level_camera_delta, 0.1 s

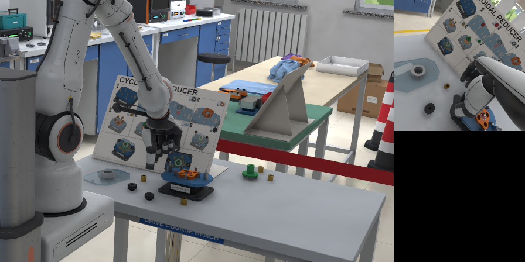R -84 660 1902, 1 100 -1, 13 1 99, 30, tips 23 31 156, 23 102 157, 9 62 105, -14 58 90, -31 56 82. Base. Camera 1565, 2 27 96, 100 -7 0

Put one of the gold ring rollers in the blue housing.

R478520511501493502501t500500500i500500500m500500500r500500503l501500502 B500500500
